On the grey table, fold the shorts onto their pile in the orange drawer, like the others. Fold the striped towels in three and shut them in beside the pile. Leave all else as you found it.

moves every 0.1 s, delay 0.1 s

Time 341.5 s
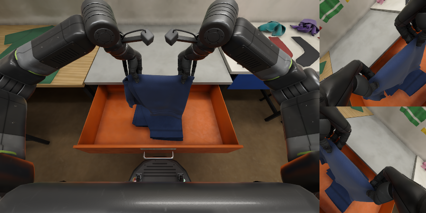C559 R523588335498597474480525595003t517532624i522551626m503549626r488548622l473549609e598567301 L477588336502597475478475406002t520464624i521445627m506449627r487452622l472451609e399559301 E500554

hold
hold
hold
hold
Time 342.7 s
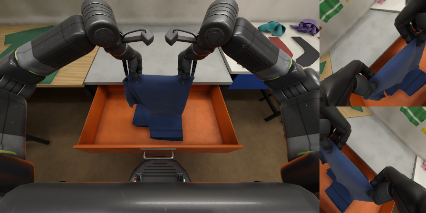C559 R523588335498597474480525595003t517532624i522551626m503549626r488548622l473549609e598567301 L477588336502597475478475406002t520464624i521445627m506449627r487452622l472451609e399559301 E500554

R501509484 L500509483498500501500
R500508484498499499500 L501509483
R500509484 L501510484498500500500
R501510485498500499500 L500510485
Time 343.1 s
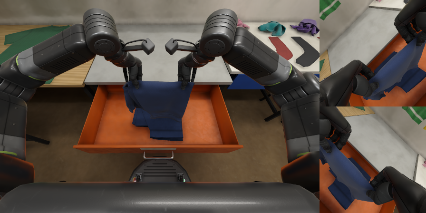C559 R523592329498596473479526594003t517532624i522551626m503549626r488548622l473549609e599569300 L477592330501596473478474406002t520464624i521445627m506449627r487452622l472451609e398561300 E500554

R501511485 L500510485498500500500
R501510485498500500500 L500510484
R500510485 L500510485499500501500
R500511485498499499500 L500511485499500501500
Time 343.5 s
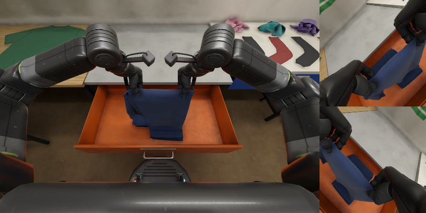C559 R523597323499596471480528594003t517532624i522551626m503549626r488548622l473549609e601572298 L478597323501596471478472407002t520464624i521445627m506449627r487452622l472451609e396564299 E500554

R500512485 L500512485498500501500
R500512485 L500512484
R500512484499500500500 L500512484499500500500
R501512483 L500512483499500500500
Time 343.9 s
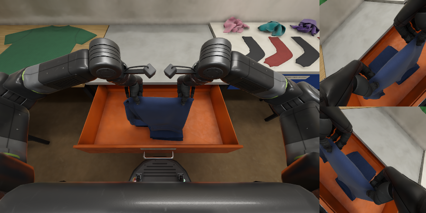C559 R523602317500595469479530593003t517532624i522551626m503549626r488548622l473549609e602575296 L478602317500595469479470407002t520464624i521445627m506449627r487452622l472451609e396567298 E500554

R501512485499500500500 L500512485499500500500
R500513487498500500500 L500513487499500500500
R500514491 L499514491
R500514496 L499514496499500501500
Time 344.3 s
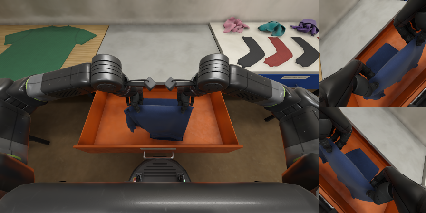C559 R523608311500595468479531593003t517532625i522551626m503549626r488548622l473549609e603578294 L478608311500595468479469407002t520464624i521445627m506449627r487452622l472451609e395570296 E500554

R500514502 L500515502
R501515507 L500515507
R501515509 L500514509
R500514510 L499513510501499500500
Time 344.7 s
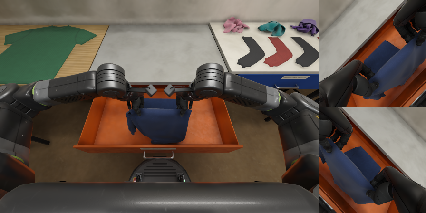C559 R523614312500594467479532592003t517532625i522551626m503549626r488548622l473549609e604582292 L478614312500594467479468408002t520464624i521445627m506449627r487452622l472451609e394574295 E500554

R500513511501501500500 L500513511e499502499
R500512511 L499512512501499499500
R500511513501501500500 L500511513
R500511513501501500500 L500512513501499500500
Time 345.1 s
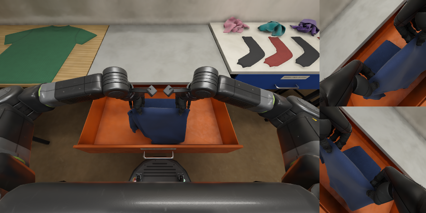C559 R523620317499595468480531593003t517532624i522551626m503549626r488548622l473549609e604584291 L477620317500595468480469407002t520464624i521445627m506449627r487452622l472451609e394575294 E500554

R501510514502501500500 L500511514502499500500
R501509513 L500509513
R500505508 L500505508
R500501503
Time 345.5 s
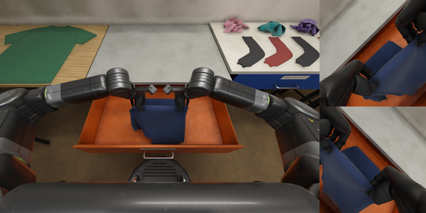C559 R523625323499595469481530593003t517532624i522551626m503549626r488548622l473549609e603586291 L478625323501595469481470407002t520464624i521445627m506449627r487452622l472451609e395577294 E500554

hold
hold
hold
hold
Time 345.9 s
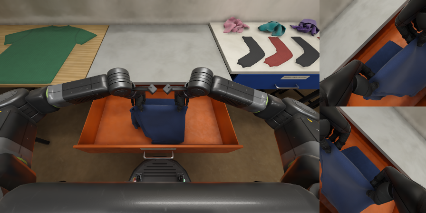C559 R523626324499595470481530594003t517532624i522551626m503549626r488548622l473549609e603586291 L478626324501595469480470407002t520464624i521445627m506449627r487452622l472451609e395578294 E500554

hold
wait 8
R500504504501501500500 L499503504501499500500
R500509509502501500500 L499509509502499500500
R500512512502501500500e500501500 L500512512502499500500
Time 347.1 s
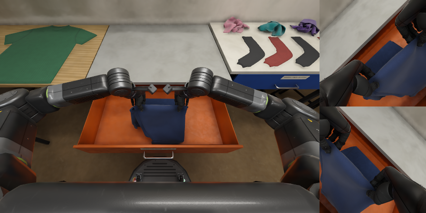C559 R523626325499595470481529594003t517532624i522551626m503549626r488548622l473549609e602586291 L477626325502595470481471406002t520464624i521445627m506449627r487452622l472451609e395578294 E500554

R500511512502501501500 L500511512502499500500
R501511512502501501500 L500511511503499500500
R501511511502501500500 L500511511
R500511511503501500500 L500511511502499499500
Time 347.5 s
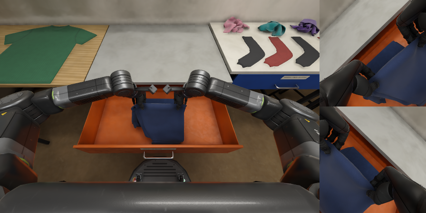C559 R523632330498596473482526595003t517532624i522551626m503549626r488548622l473549609e602587290 L478632330502596473482474405002t520464624i521445627m506449627r487452622l472451609e397580294 E500554

R500511511503501500500 L499511512503499499500
R500511511503501501500 L499512511
R500511512 L500511511503499500500
R500512511502501500500 L500511511
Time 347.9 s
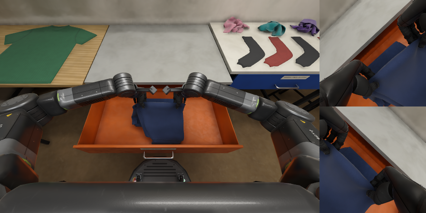C559 R523637335497597476483523596003t517532624i522551626m503549626r488548622l473549609e601589290 L477637335503597476483477404002t520464624i521445627m506449627r487452622l472451609e398582294 E500554

R501512511503501500500 L500511511503499499500
R500511511503501501500 L499512511503499499500
R500511511503501501500 L499511511503499500500
R500512511503501500500 L500511511503499500500
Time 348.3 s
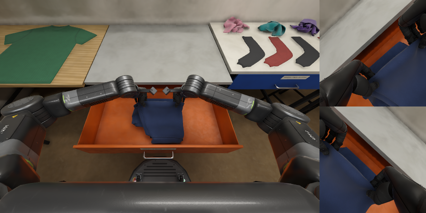C559 R523642340496598480484520597003t517532624i522551626m503549627r488548622l473549609e599591290 L478642340504598479484480403002t520464624i521445627m506449627r487453622l472451609e399585293 E500554

R501512511503501500500 L500512511503499499500
R500511511503501501500 L500512511503499499500e504503501
R500511511503501501500 L499511511503499500500
R500512511503501500500 L499511511503498500500
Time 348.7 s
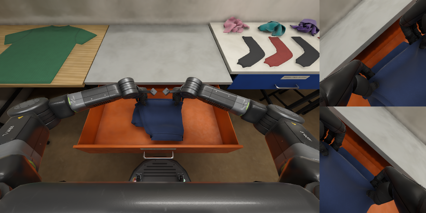C559 R523648345496598483485516598003t517532624i522551626m503549627r488548622l473549609e598593289 L478648345505598483485484402002t520464624i521445627m506449627r487453622l472451609e401587293 E500554

R500512511503502500500 L500512510503498500500
R501512511503502500500 L500511511503499499500
R501510510503501501500 L500511510503499499500
R500506506 L499507506
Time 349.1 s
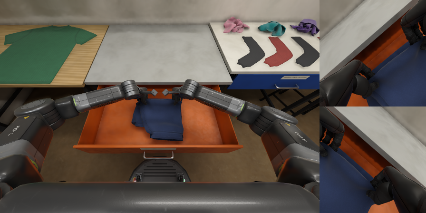C559 R523653350495599487487512598003t517532624i522551626m503549627r488548622l473549609e595596289 L478653350505599487487488402002t520464624i521445627m506448627r487453622l472451609e403589294 E500554

hold
L500498500501500500500
hold
hold
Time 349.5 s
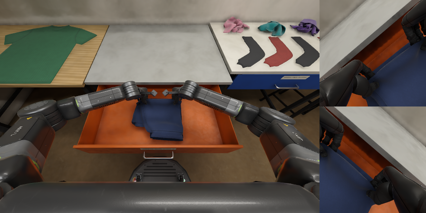C559 R523655352494599489487511599003t517532624i522551626m503549627r488548622l473549609e595597289 L477655352506599489487490401002t520464624i521445627m506448627r487453622l472451609e404590293 E500554

hold
hold
R501500500 L500499500
hold
hold
L500499499
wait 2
R500503502502501500500 L500504502502499500500
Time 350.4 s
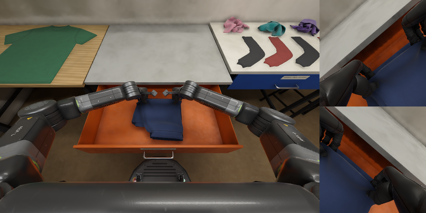C559 R523655352494599489487511599003t517532624i522551626m503549627r488548622l473549609e595597289 L478655352506599489487490401002t520464624i521445627m506448627r487453622l472451609e404590293 E500554

R500509504504501500500 L500509504503499500500
R500512504504501500500 L500512504504499499500
R500512505504501500500e497504499 L499512504504499499500
R500511505504502500500 L499511505504499500500
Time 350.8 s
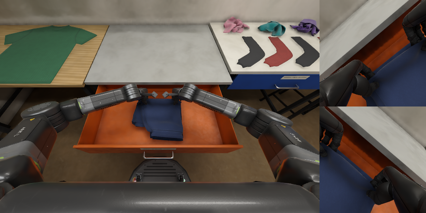C559 R523659354494600492488507599003t517532624i522551626m503549627r488548622l473549609e594598288 L478659354506600492488493401002t520464624i521445627m506448627r487453622l472451609e405593293 E500554

R500511505504502501500 L500511505503499500500
L499509502502499500500
R501505500
hold
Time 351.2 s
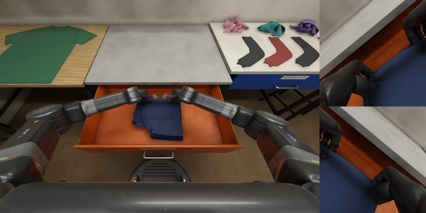C559 R523662357493600498490502599003t517532624i522551626m503549627r488548622l473549609e592600288 L478662357507600497489498401002t520464624i521444627m506448627r487452622l472451609e406595292 E500554

hold
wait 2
R500504498500500500500t503539481i497477488m502489493r499501500l499502501 Lt501464481i498524489m499513493r500499500l499498500
R500504499501500500500t500519493i499496498m501505499r499510502l496512503 L498504500501499500500t498484493i499506497m498497498r500490502l496487503
Rt498488500i500525502m500527501r498528502l498528502 L498504500502499500500t496515501i500484501m498476501r497468502l498471503
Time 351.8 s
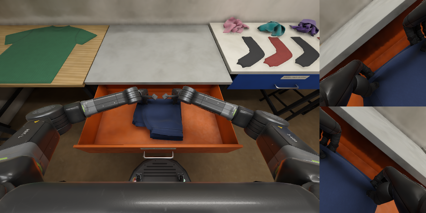C559 R523662357493600498490501599003t517532624i522552626m502550627r487548622l473550610e592600288 L478662357507600497489498401002t520464624i521444627m506448627r487452622l472451609e406595292 E500554

R501502499501501500500t498472500i500533500m502535499r500536501l500532500 L499503500t495532501i500472500m498466500r500463500l502469500
R501500500502501500500t498466500i499530498m502527498r501526498l502527497 L499502500502500500500t496536500i500468497m500473498r501475498l502476497
R500500499502500500500t499470498i499519497m502516498r502511498 L500500499502500500500t497532498m500485498r503490498l501486497
R500499498502500500500t499479497i500507498r501507498l502508498 Lt498523496i500492498m500494498r501494499l501491497
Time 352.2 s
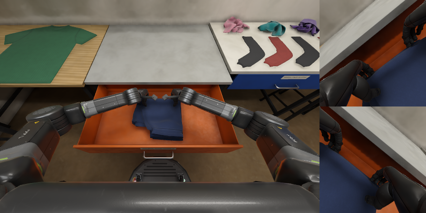C559 R523663357493600500491500600054t515513625i521582627m503583626r487583623l471584611e593600287 L478663357508600500490501401053t516485625i521418627m504417627r486416623l471418611e406596291 E500554

Rt500486498i500502500 L500500498502500500500t498516497
R500499498502500500500t500493499 Lt499508498i500502501
Rt500499500 L500499499502500500500t500502500
R500499499502500500500t500503500 L499499499502500500500t500499500
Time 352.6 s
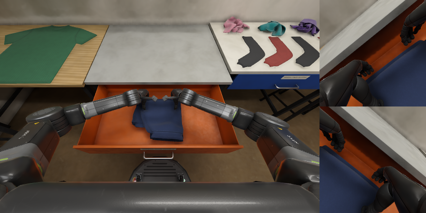C559 R523663357493600502491497600081t515493622i521590625m504589625r488590621l473590609e593601286 L478663357507600502490503401081t514507622i521410625m504411625r487410622l473412609e406596291 E500554

R500499500t500505501 Lt500497500
R500499500501500501500t500506501 Lt500495500
Rt500507501 L500499500t500494501
Rt500507501 Lt500493501
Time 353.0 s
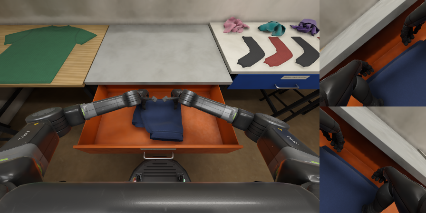C559 R523662357493600504491496599077t515497623i521589626m504589625r487590621l473590609e593601286 L477663357507600503490504401078t515504622i521411625m504411625r487410622l473412610e405596290 E500554

Rt500506501 L500499500501500500500t500494501
Rt500506500 Lt500495500
Lt500496500
Rt500506500
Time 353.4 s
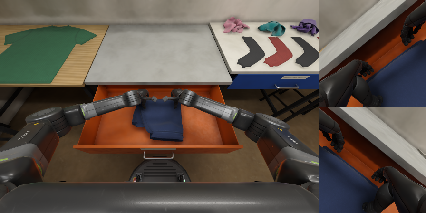C559 R523662357492600504491496599072t515502624i521589626m504589625r487590621l473590609e593601286 L477662357507600504490504401072t515497623i521411625m504411625r487410622l473412610e405596290 E500554

Lt500497500
hold
R500499499501500500500 Lt500497501
R500494498505500500500t500504501 L500495499505499499500
R500489497510501501500 L500489497510499499500e493502493
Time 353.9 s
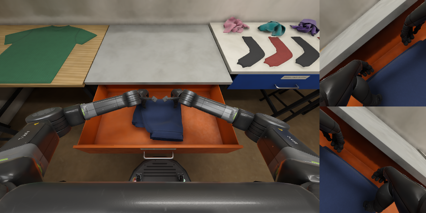C559 R523662357492600505491495599069t515505624i521589626m504589625r487590621l473590609e593601286 L477662357507600504490505401069t515495624i521411625m504411625r487410622l473412609e405596290 E500554

R500484496512501501500 L500484495513499499500
R500481494513501501500t500499500 L501481494513499499500
R500477493512500501500t500497500 L500478492512500498500t500502500
R500475490511499501500t500496500 L500474489511501498500t500503500
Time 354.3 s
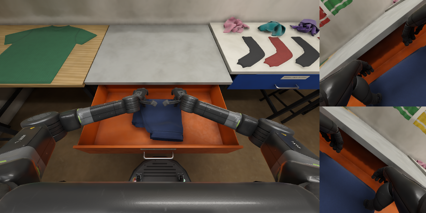C559 R523656356491597522492478597067t515508624i521589626m504589625r487590621l473590609e596603282 L478656356509597522492522403067t515493624i521411625m504411625r487410622l473412609e402598287 E500554

R501471487510498501500e514496491 L500471486510502499500
R501469483509497501500e516494491 L500469483509503499500
R501469484508497502500e516493492 L498469485508503499500
R503471485507497502500 L496470489507503499500
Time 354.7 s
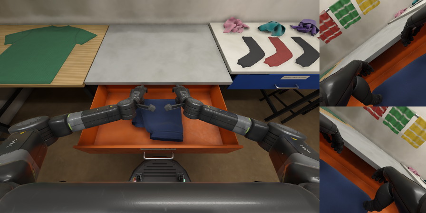C559 R523643351489593535489464593070t515505625i521589626m504589625r487590621l473590609e602602277 L477643351512593535489536407069t515495624i521411625m504411625r487410622l473412609e396597282 E500554

R507472488506496501500 L493471491506504499500e483486495
R511472490505496501500 L489472492505504499500
R515472491504496501500 L484473492504504499500
R519473492504496501500 L481474492504504499500
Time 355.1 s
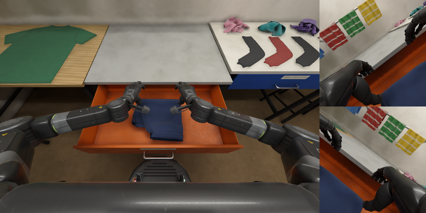C559 R526631347485590542485456589070t515505625i521589626m504589625r488590621l473590609e609598274 L474631347515590542485544411069t515495624i521411625m504411625r487410622l473412609e389592279 E500554

R523474493504496501500 L477474492504504499500
R526475494504496501500 L475474492504505499500
R530475495504496501500e528468479 L471475493504505499500
R531477496504496501500 L470477493504504499500
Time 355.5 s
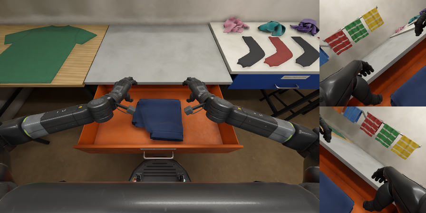C559 R536621344481587546481451585070t515505625i521589626m504589625r488590621l473590609e620589267 L464621345519587546480549415069t515495624i521411625m504411625r487410622l473412609e379584272 E500554

R520485497503497501500 L480485496503502499500
R508494499 L492495498
hold
R500500501
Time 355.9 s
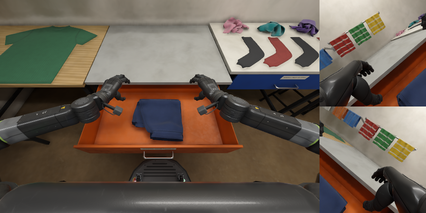C559 R543616344479585548478448583070t515505625i521589626m504589625r488590621l473590609e627581261 L457616344521585548478552418069t515495624i521411625m504411625r487410622l473412609e372577264 E500554

hold
hold
R508500483503498501500t500502500i500499500m500498500r500497500l499499500
R515501467506497503500t500504500i500496500m500495500r500495500l499496500
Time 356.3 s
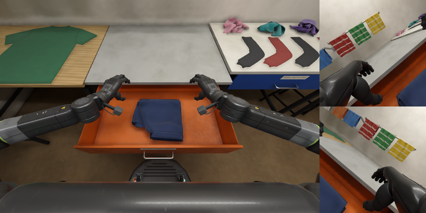C559 R543616343479585549478447582070t515505625i521589626m504589625r488590621l473590609e627581261 L457616344521585548478552417069t515495624i521411625m504411625r487410622l473412609e372577264 E500554

R519501458507496504500t500504500r500495500l500497500
R518501458507496504500t500504500i500496500m500495500r500495500l500500499
R517502459507495504500t500504500i500496500m500495500r500495500
R516503460507495504500t500504500i500496500m500495500r500495500l499503498
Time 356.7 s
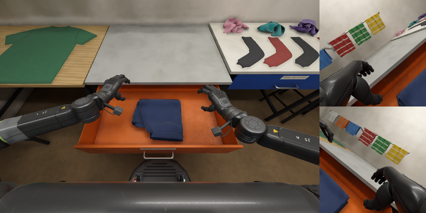C559 R550616327472578555477438575060t515509625i521585626m504583625r488583621l474583611e634572245 L457616344521585548478552418069t515495624i521411625m504411625r487410622l473412609e372577264 E500554

R516504459506495503500t500504500i500496500m500495500r500495500l499508498
R516503460506495503500t500504500i500495500m500495500r500495500
R516504460507495504500t500504500i500495500m500495500r500495500
R516504460507496504500t500504500i500495500m500495500r500495500
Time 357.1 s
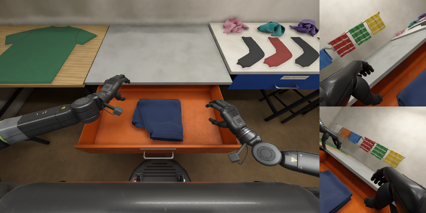C559 R557618310464571560475431567049t515514625i521579626m504577625r488577621l473590609e637557236 L457616344521585548478552418069t515495624i521411625m504411625r487410622l473412609e372577264 E500554

R516504459506497504500t500504500i500494500m500495500r500495500
R517505458505498503500t500504500i500494500m500495500r500495500
R518507456504499503500t500504500i500494500m500495500r500495500
R518509455504500502500t500504500i500494500m500495500r500495500
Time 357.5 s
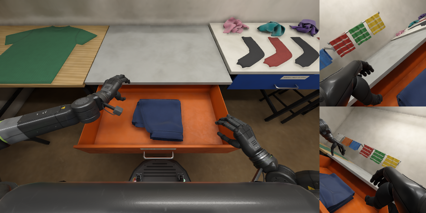C559 R563619292458564564476424561038t515519625i521572626m504570625r488571621l473591609e637548235 L457616344521585548478552418069t515495624i521411625m504411625r487410622l473412609e372577264 E500554

R517512457504501502500t500504500i500494500m500495500r500495500
R515514461504501502500t500504500i500494500m500495500r500495500
R511517469504501502500t500504500i500494500m500495500r500495500
R507520479504502501500t500505500i500494500m500495500r500495500
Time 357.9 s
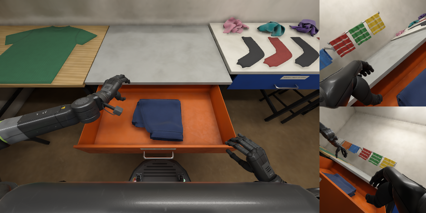C559 R570624274456559567479420556026t515523625i521564626m504564625r488564621l473591609e637549235 L457616344521585548478552418069t515495624i521411625m504411625r487410622l473412609e372577264 E500554

R504528487503503501500t500505500i500494500m500495500r500495500
R501536490502503501500t500505500i500494500m500495500r500495500
R499545493502503501500t499505500i500493500m500495500r500495500e492549491
R499547496502503501500t499505500i500493500m500495500r500495500e489549493
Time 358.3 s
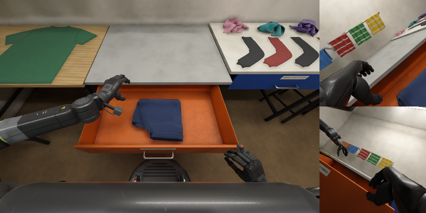C559 R571637268457555571482417554013t516529625i521557626m504558625r488558622l473591609e637563231 L457616344521585548478552418069t515495624i521411625m504411625r487410622l473412609e372577264 E500554

R499530499t500505500m500495500r500495500
R499511500500501500500t500505500i500496499m500495500r500495500
Rt500505500
Rt500505500
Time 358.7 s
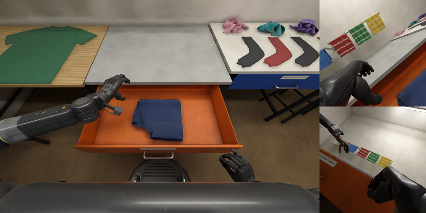C559 R571647267458553574485416552001t515535625i521550626m504552626r488552622l472591609e633577229 L457616344521585548478552418069t515495624i521411625m504411625r487410622l473412609e372577264 E500554

Rt500505500
Rt500506500
Rt500505498i500498499m500499499
R500500501t502516493i499491496m500496497l500499500
